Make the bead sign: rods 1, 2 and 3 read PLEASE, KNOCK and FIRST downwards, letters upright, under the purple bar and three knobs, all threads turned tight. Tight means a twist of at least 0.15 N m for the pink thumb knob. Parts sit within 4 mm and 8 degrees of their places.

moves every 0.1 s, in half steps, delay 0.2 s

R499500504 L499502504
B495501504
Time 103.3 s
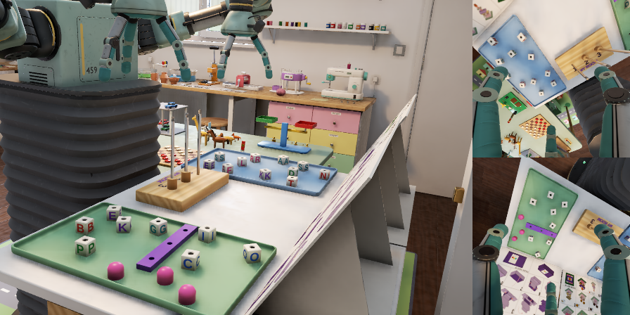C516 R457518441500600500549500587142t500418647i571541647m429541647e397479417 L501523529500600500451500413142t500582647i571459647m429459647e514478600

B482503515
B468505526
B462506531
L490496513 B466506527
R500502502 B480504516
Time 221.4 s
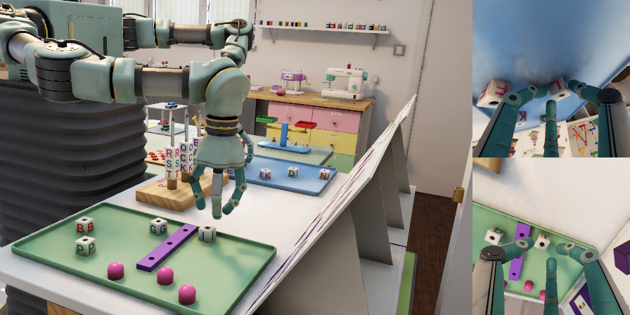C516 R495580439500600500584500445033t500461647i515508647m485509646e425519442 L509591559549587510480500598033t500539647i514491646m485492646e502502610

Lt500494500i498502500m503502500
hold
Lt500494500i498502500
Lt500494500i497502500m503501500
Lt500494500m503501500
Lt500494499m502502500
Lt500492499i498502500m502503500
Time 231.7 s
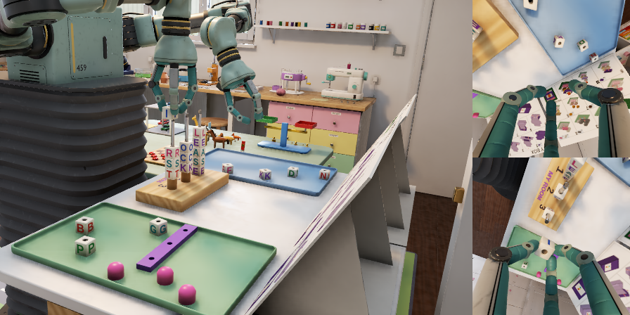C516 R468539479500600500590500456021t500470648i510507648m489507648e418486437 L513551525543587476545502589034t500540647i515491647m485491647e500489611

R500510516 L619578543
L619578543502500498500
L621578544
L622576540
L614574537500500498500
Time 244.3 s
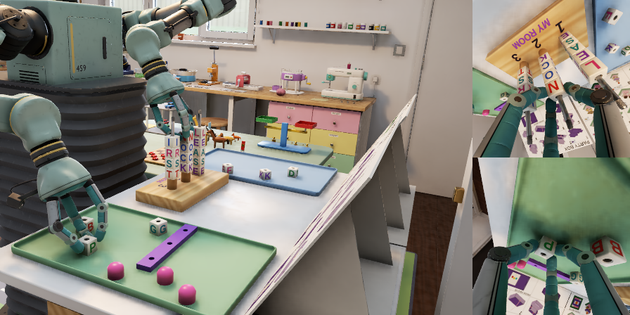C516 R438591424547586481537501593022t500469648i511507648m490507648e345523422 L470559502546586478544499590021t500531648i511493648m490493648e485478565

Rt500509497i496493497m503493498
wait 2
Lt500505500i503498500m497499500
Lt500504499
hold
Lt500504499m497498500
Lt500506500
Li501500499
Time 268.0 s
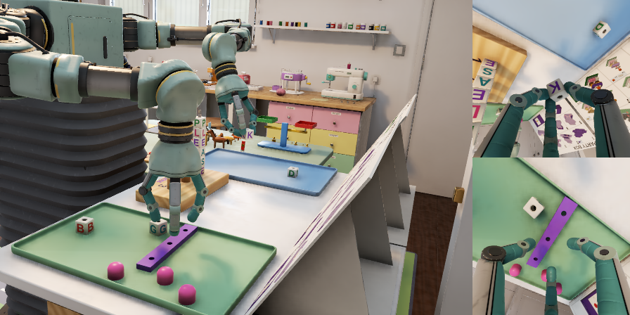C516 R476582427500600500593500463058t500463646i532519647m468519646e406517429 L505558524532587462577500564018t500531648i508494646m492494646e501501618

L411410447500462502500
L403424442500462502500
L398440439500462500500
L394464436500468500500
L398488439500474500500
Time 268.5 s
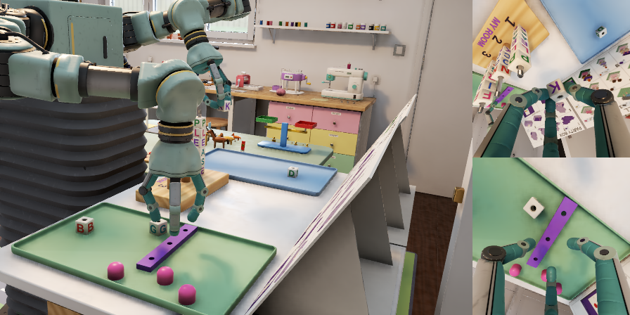C516 R476582427500600500593500463058t500463646i532519647m468519646e406517429 L489539514541587472557500582018t500531648i508494646m492494646e496476595

L420512454
L447526472
L475524488
hold
L498506502498500500500
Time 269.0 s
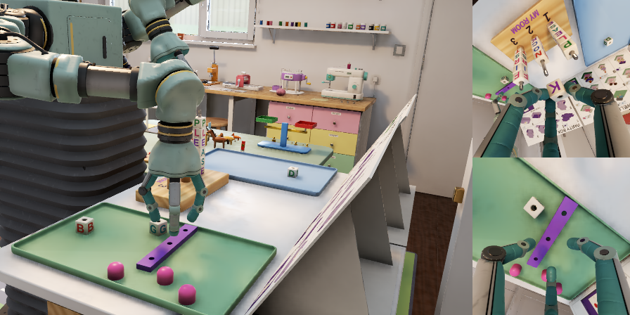C516 R476582427500600500593500463058t500463646i532519647m468519646e407517429 L472536503545587479543499590018t500531648i508494646m492494646e483463573

hold
hold
hold
R499510504 L497510504502498500500
R499522504 L495518503504496499500
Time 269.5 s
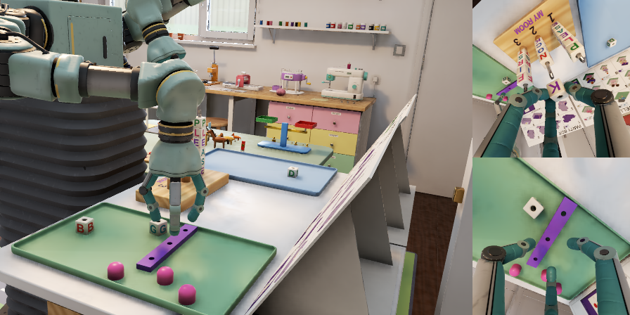C516 R476582427500600500593500463058t500463646i532519647m468519646e407517429 L470538502545587478543500590018t500531648i508494646m492494646e482463572

R499538504 L496524501
R499548504 L496524501504496499500
R499548504 L498522502504496499500
R499542504 L497524504
R497534504 L499526504
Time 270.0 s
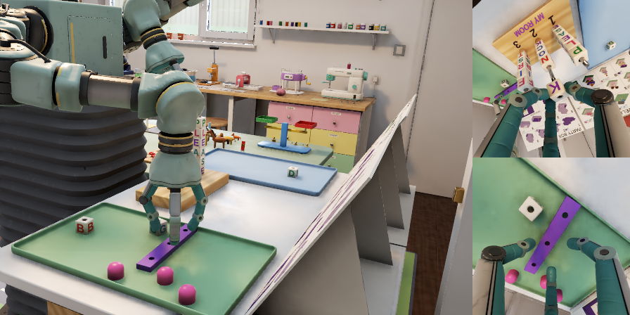C516 R476586427500600500593500463058t500463646i532519647m468519646e407520430 L470541502546587481541498591018t500531648i508494646m492494646e481464569

R497524504 L499528504
R499514504 L499530504
R499508504 L499532504
L499532504
L497532504
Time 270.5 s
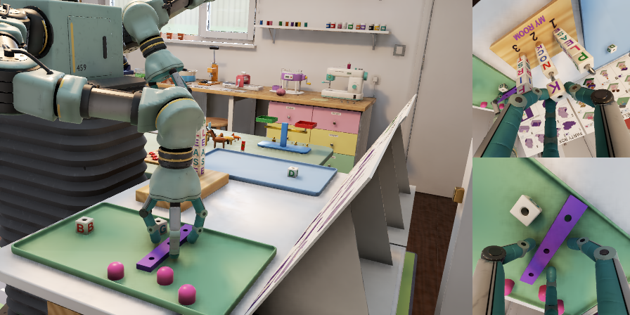C516 R476593427500600500593500463058t500463646i532519647m468519646e407524430 L470546502546587483540496592018t500531648i508494647m492494646e481467566

L498530502
L499526504
L499518504e499522482
hold
Ri500500499
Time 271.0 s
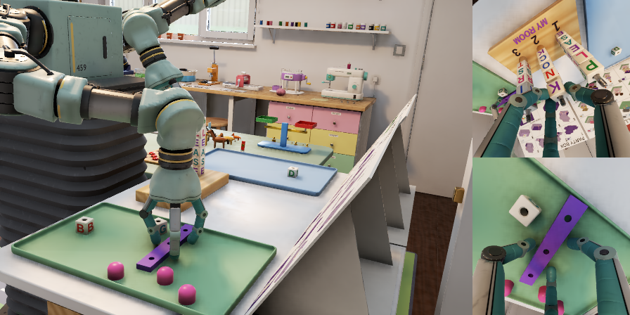C516 R476593428500600500593500463058t500463646i532519647m468519646e407524431 L470552502547587483540496592018t500531648i508494647m492494646e482470564

hold
hold
Rt500503502i498499501m502498501
hold
Rt500503501
Rt500506500i497498501m503498501
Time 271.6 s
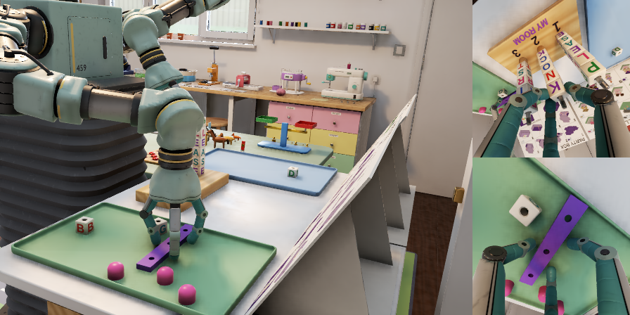C516 R476593427500600500593500463056t500464647i531518647m469518647e407524430 L470553502546587483540496592018t500531648i508494647m492494646e483472564

Rt500507499m503498500
Rt500506499i497498500m504498500
Rt500506499i496498500m504498500
Rt500506500i496498500m504498500
Rt500506500m504498500
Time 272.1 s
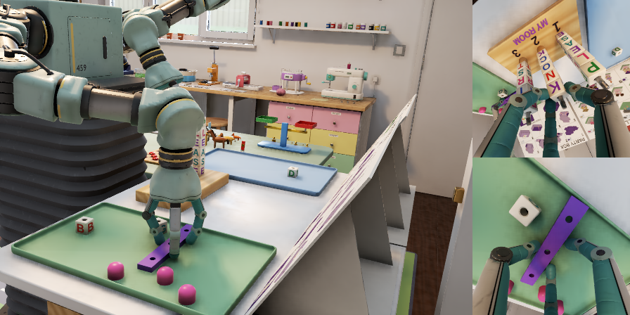C516 R476593428500600500593500463047t500471647i529517648m472516648e407524430 L470553502546587483540496592018t500531648i508494647m492494646e483472564

Rt500506499m505497499
Rt500508498m504497499
Rt500509497m502497499
Rt500510496
Rt500511496i499498500m500496500
Lt500505500i503499500m497499500
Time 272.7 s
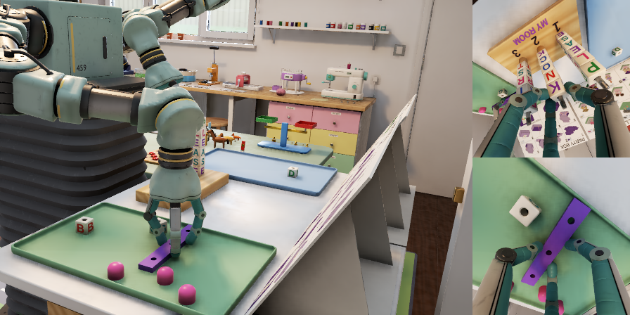C516 R476593428500600500593500463041t500476648i528517648m476516648e407524430 L470553502546587483540496592018t500531648i508494647m492494646e483472564

Lt500504499
hold
Lt500504499i502498500m498498500
Lt500506500i502498500m498498500
Li503499500m497499500
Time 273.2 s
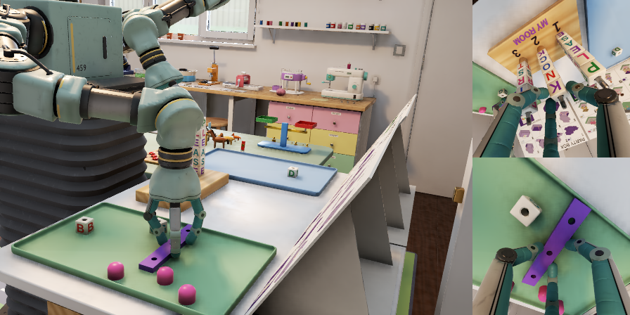C516 R476593428500600500593500463041t500478647i528517648m476517648e407524430 L470553502546587483540496592024t500535647i510493646m490493646e483472564

Lt500502500i503499500m496499500
Li503499500
hold
hold
Lt500499499i501500500
hold
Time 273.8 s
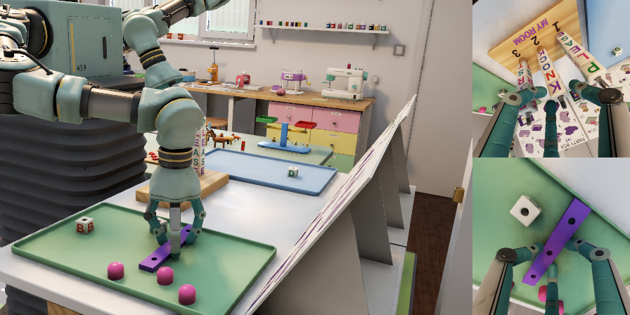C516 R476593428500600500593500463041t500478647i528517648m476517648e407524430 L470553502546587483540496592033t500540647i515491646m486491646e483472564

Lt500499500
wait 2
R500486502 L498500500
R499468504 L496498499
R500436516500496500500 L494486499
R497412534500484500500t500501499 L491468505
R496400558500454500500t500502499 L486440512
R493402578500422500500 L486418524
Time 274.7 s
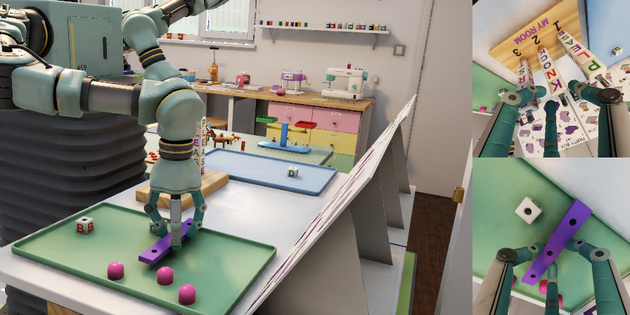C516 R476588428500600500593500464041t500478647i528519649m475517649e407522430 L469552501546587483540496592033t500539647i515491646m485491646e482472564

R493408590500394500500t500506498i500498500 L503420551500500502500
R495412594500378500500t500508497 L525436580499500504500
R497416594500372500500t500509497 L545462606501500506500e538482602
R497418594500370502500 L558478619501500508500e546500618
R495418592500368502500 L563488624503500508500e547514624
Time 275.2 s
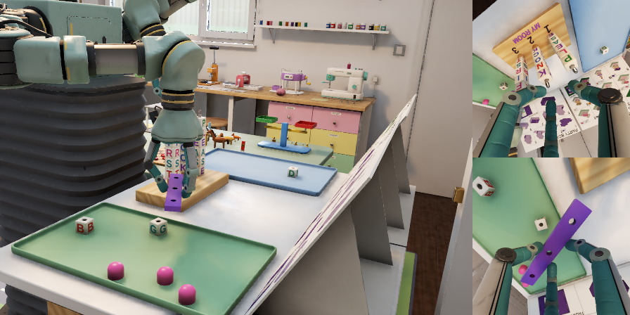C516 R475569443500600500597500522041t500477647i528519649m475516649e407513429 L470538509546587483540497591033t500539647i515491646m485491646e481461572

R493418592500368500500 L563492626503500510500
R493418592500368500500 L563492626503500510500
R493420592500370500500 L563492626503500510500
R494424596500368500500 L565490626503500508500
R494428600500368500500 L565488624503500508500
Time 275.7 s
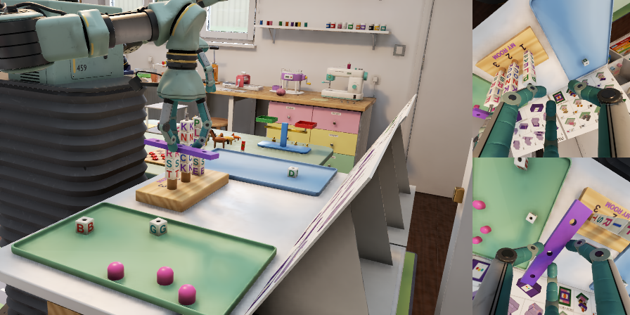C516 R474552461500600500543500590041t500478647i528519649m475517649e413507432 L482535533540590484541499591033t500539647i515491646m485491646e491463602

R493438604500368500500 L565486624503500508500
R492446610500368500500e540468532 L565484624503500508500
R492460614500370502500e543472537 L563484622503500508500
R493470620500372502500e545472541 L558486615503500507500
R492486624500388502500e552492548 L547490596501500504500
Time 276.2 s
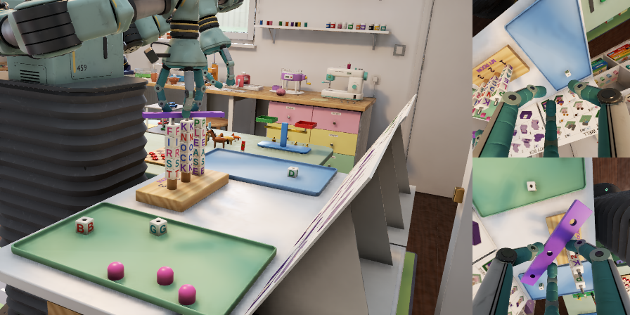C516 R473539481500600500456500590041t500478647i528519649m475517649e422500438 L495532557534593485541500591033t500539647i515491646m485491646e491471634

R493500622500410500500 L534494570
R494516596500444500500 L520496541
R495526564 L509498522
R497524532
hold
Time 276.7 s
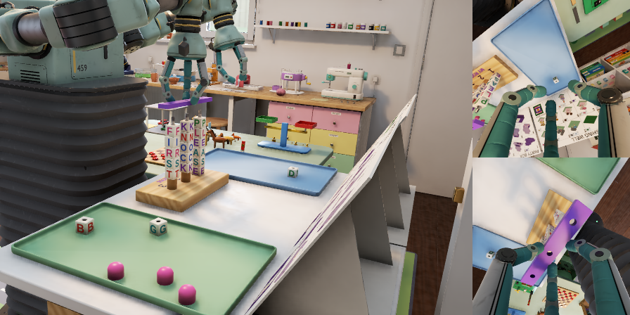C516 R472538503500600499411500545041t500478647i528519649m475517649e433497449 L503530573531594485541500591033t500539647i515491646m485491646e485478653

hold
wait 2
R499502504
R499502504500498500500
R500504502500496500500
R500508500500494500500
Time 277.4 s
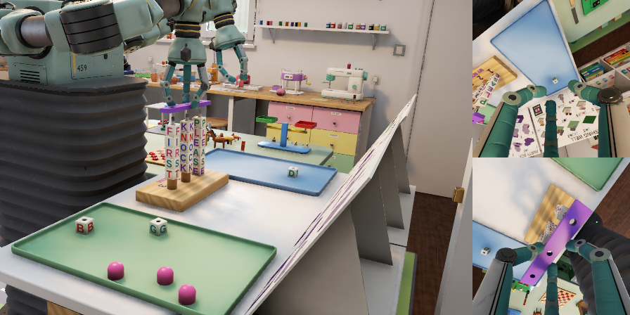C516 R471540505500600500410500543041t500478647i528519649m475517649e435500451 L503530573531594486541500591033t500539647i515491646m485491646e484478654

R502512500500494500500
R502514500500494500500
R502516502
R500516502498496500500
R500516502
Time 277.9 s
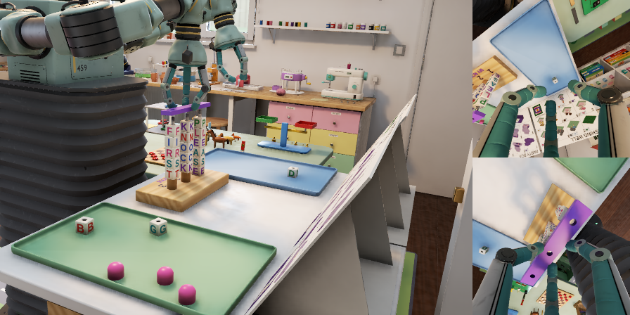C516 R472542505500600500408500540041t500478647i528519649m475517649e435502451 L503530573531594486541500591033t500539647i515491646m485491646e484478654

R498514502
R500516502
R499516504
R499516504
R499514504
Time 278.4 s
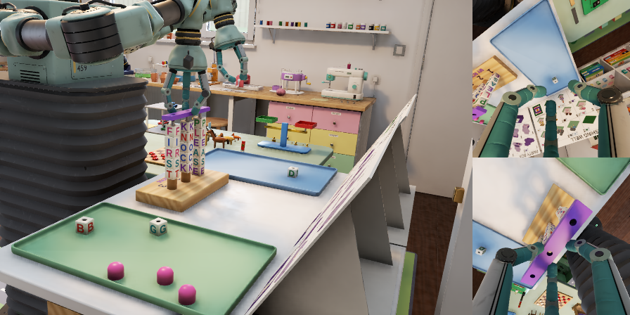C516 R472544505500600499408500539041t500478647i528519649m475517649e435504451 L503530573531594486541500591033t500539647i515491646m485491646e484478654

R499512504
R500510502
hold
hold
hold
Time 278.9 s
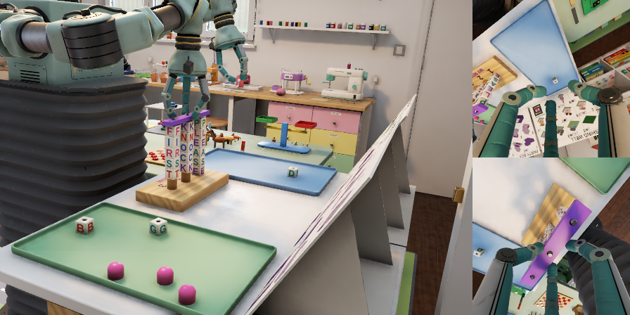C516 R472547505500600499408500539041t500478647i528519649m475517649e435506451 L503530573531594486541500591033t500539647i515491646m485491646e484478654

hold
hold
R498502502
R498504502
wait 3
Rt500501500i500498500m501498500
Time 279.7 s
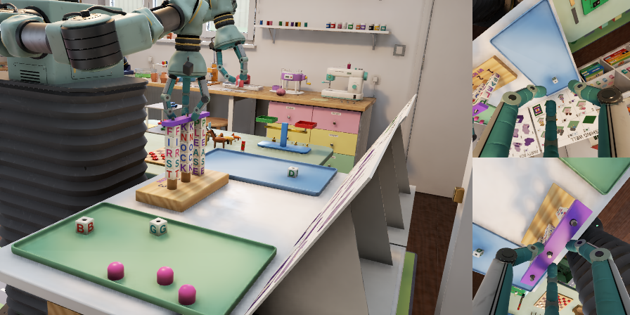C516 R472548504500600499408500539041t500478647i528519649m475517649e435507451 L503530573531594486541500591033t500539647i515491646m485491646e484478654

Rt500499500i499500500m501500500
Rt500499500i501501500m499501500
R499500504t500498500i503502500m497501500
R499490504t500497500i505502500m495502500
R499478504t500490499i506502499m493502499
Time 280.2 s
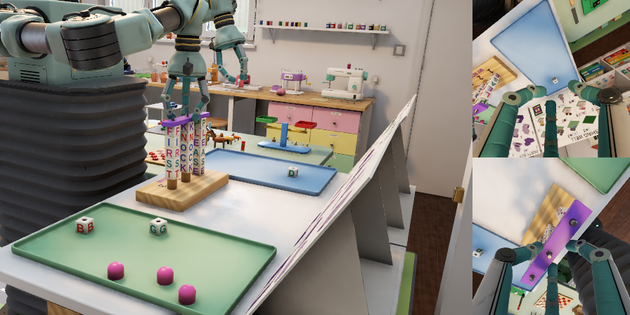C516 R472548504500600499408500539043t500476647i527520649m475518649e435507451 L503530573531594486541500591033t500539647i515491646m485491646e484478654

R500454502500502500500t500488499i506501498m494502498
R498436500502508498500i502498498m496500498e484450486
R494430489507524497500i499497499m499500499e470448471
R486440474509544495500e454460455
R480460459511560494500m500499500e438480439
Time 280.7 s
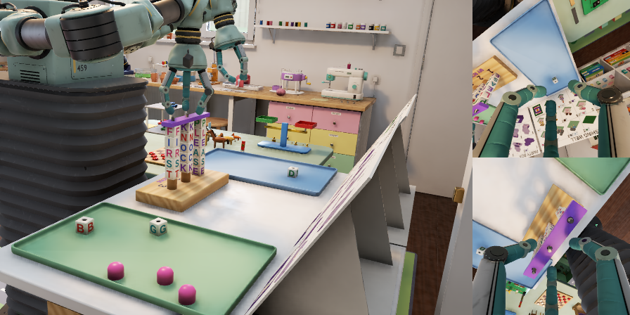C516 R472542504500600500408500540060t500464647i534521647m468520647e435501451 L503530573531594486541500591033t500539647i515491646m485491646e484478654

R473482448511568492500e427494431
R472496443512570490500
R472502443510570487500
R472502443510570487500
R472502443508570487500
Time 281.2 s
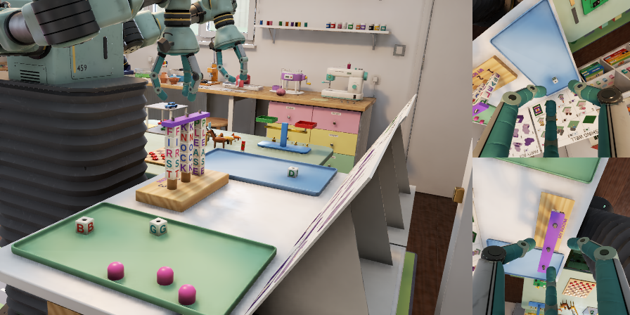C516 R469534498505600505425500567059t500463646i532519647m467519647e426496442 L503530573531594486541500591033t500539647i515491646m485491646e484478654

R470500443506570487500
R470500443504572486500
R470498443504572484500
R471496445502572484500e417500458
R471494445500570484500
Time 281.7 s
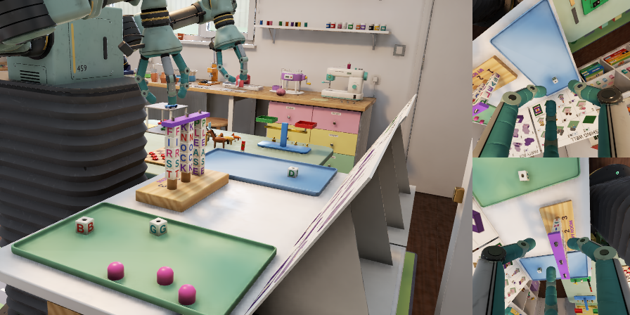C516 R463534484518598505470500595059t500463646i532519647m467518647e411495431 L503530573531594486541500591033t500539647i515491646m485491646e484478654

R471492445498570484500
R471490445498568486500
R471488445498566486500
R473484448497550490500
R476484454497534493500
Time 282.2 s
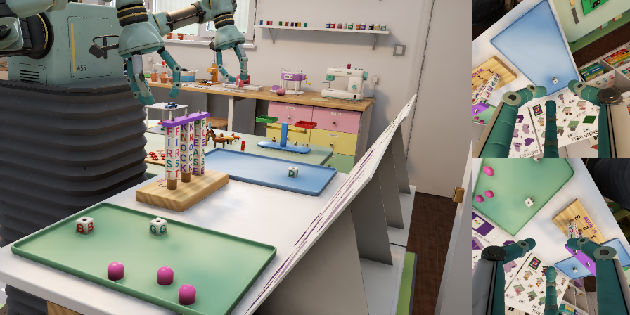C516 R458533472529596495518500598059t500463646i532519647m467518647e398492426 L503530573531594486541500591033t500539647i515491646m485491646e484478654

R484486469
hold
hold
hold
hold
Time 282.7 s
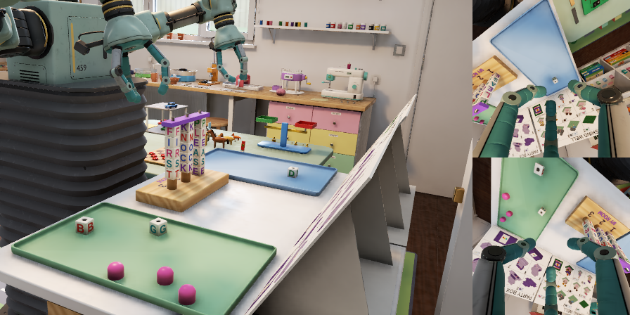C516 R454530464531594486540500592059t500463646i532519647m467518647e390489424 L503530573531594486541500591033t500539647i515491646m485491646e484478654

hold
B500499501
B501496511
L500502502 B503489528
B505481546
B507476557
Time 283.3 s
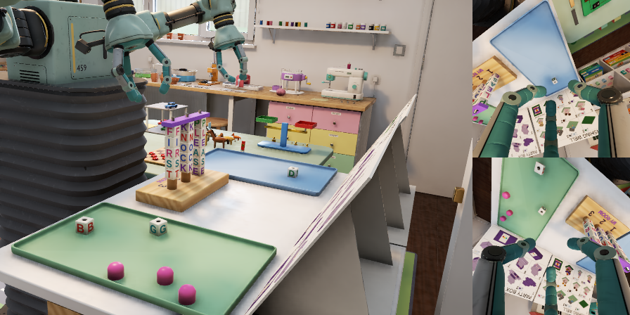C516 R456530464532594487539500592059t500463646i532519647m467518647e391489423 L502530575532594486539500592033t500539647i515491646m485491646e483478654

B507475560
B506477555
R499500508 B504483542
B503491523
hold
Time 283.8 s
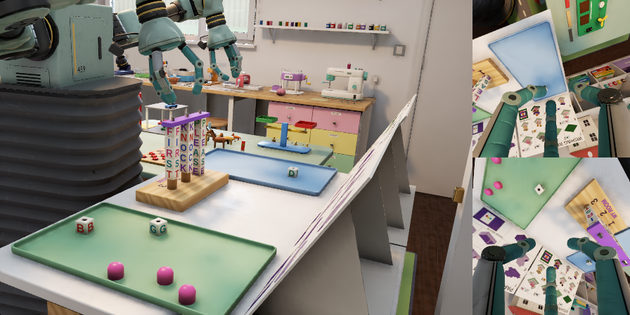C516 R472530468533594493520500598059t500463646i532519647m467518647e416489416 L497530585534594493520500598033t500539647i515491646m485491646e463478661

hold
hold
hold
hold
hold
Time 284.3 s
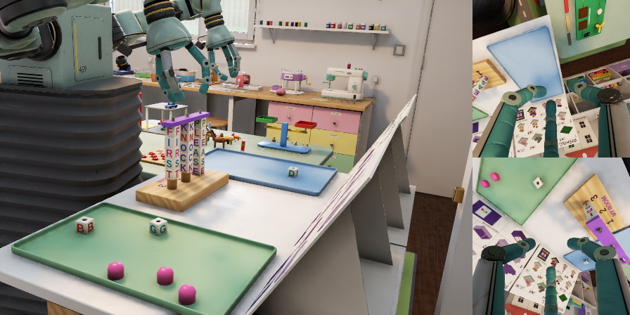C516 R475530470534594494517500598059t500463646i532519647m467518647e422488416 L496530588534594494518500598033t500539647i515491646m485491646e459478662

hold
hold
R497510492t500505500i495497500m505498500 L499512490t500495500i501499500m498499500
R497522475t500510500m509495500 L500526474500502500500t500488500
R500542445500506502500t500505500i495497500m505497500 L501548448498512498500t500488500
